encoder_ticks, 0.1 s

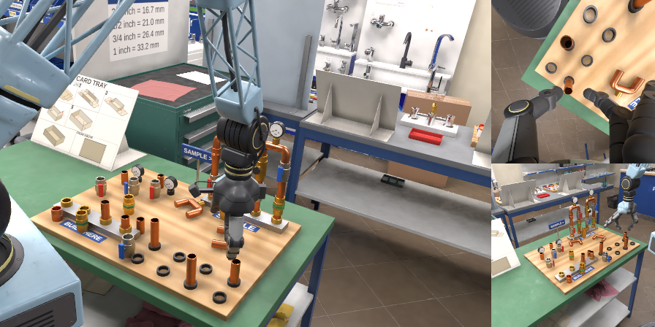R joints 6 34 9 125 -12 22 -41, 579 22 130, 0 1 -100, 58 81 1, 37, tips 0 -31 176, 30 124 157, 0 29 178, -30 122 160. Torso joints 593. Base. Camera -1 -558 718, 65 63 -42, 72 -69 9
2111,2440,2150,3470,1910,2293,1581,37,0,-31,176,30,124,157,0,29,178,-30,122,160,593,0,0,2048

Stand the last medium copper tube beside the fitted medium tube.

2122,2459,2141,3462,1901,2279,1572,38,0,-31,175,30,125,157,0,30,178,-30,126,156,593,0,0,2048
